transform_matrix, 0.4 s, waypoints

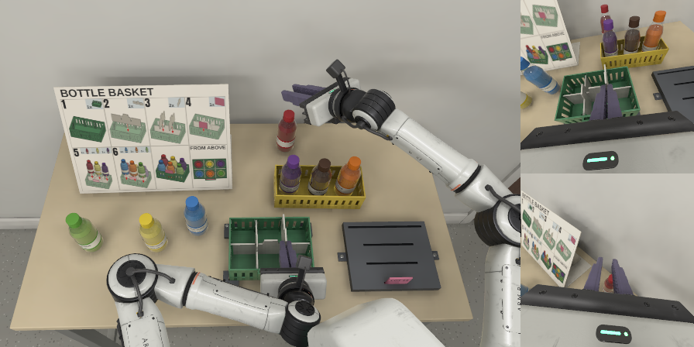R 755 -55 1087, 73 40 -55, 48 -88 0, 22. L 444 5 907, 78 -10 -62, -13 -99 0, 3. Base. Camera 112 141 1812, 51 -10 -85, -15 -99 3
right matrix: 0.485 0.482 0.730 0.755 0.267 -0.876 0.401 -0.055 0.833 0.000 -0.554 1.087; gripper: 0.022
left matrix: 0.617 -0.127 0.777 0.444 -0.082 -0.992 -0.098 0.005 0.783 -0.003 -0.622 0.907; gripper: 0.003
base: 0.000 0.000 0.000

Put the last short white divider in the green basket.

right matrix: 0.485 0.482 0.730 0.755 0.267 -0.876 0.401 -0.055 0.833 0.000 -0.554 1.086
left matrix: 0.620 -0.127 0.774 0.443 -0.082 -0.992 -0.097 0.005 0.780 -0.003 -0.625 0.876; gripper: 0.000
